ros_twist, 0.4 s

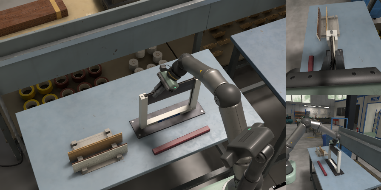R 595 180 1009, -2 70 -72, 100 3 1, 10. Base. Camera -431 686 2505, 55 -24 -80, -39 -92 1

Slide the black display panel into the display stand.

twist: {linear: {x: -0.001, y: 0.000, z: -0.186}, angular: {x: 0.00, y: 0.00, z: 0.00}}
gripper: {position: 0.000}
cmd_vel: {linear: {x: 0.000, y: 0.000}, angular: {z: 0.000}}
